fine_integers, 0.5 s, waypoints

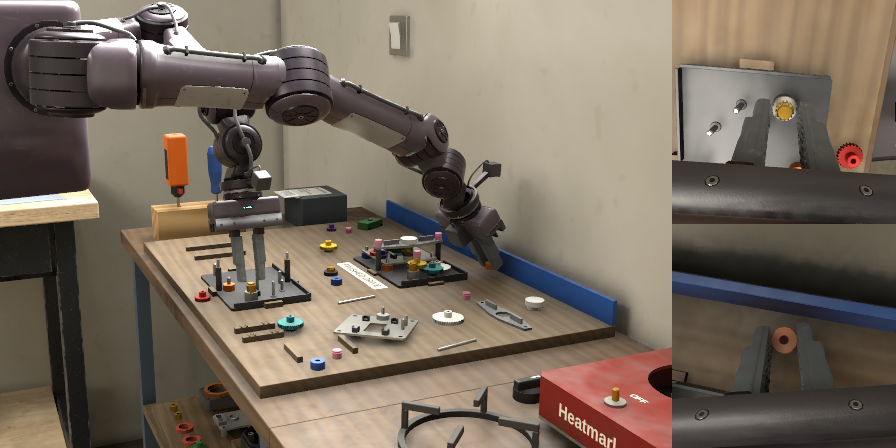R 795 -229 47, 57 5 -82, 9 -100 0, 19. L 371 -131 67, -4 -25 -97, -99 17 0, 20. Base. Camera -254 -1377 487, 52 82 -24, 84 -54 -1
79535,-22903,4654,-29666,-1328,-9294,1864,37118,-13080,6723,18877,-22444,2479,2044,0,0,0

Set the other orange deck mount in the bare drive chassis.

70669,-19273,10348,-29673,-1328,-9316,0,40317,-6640,12360,22716,-18856,3089,2763,-23,11,-3
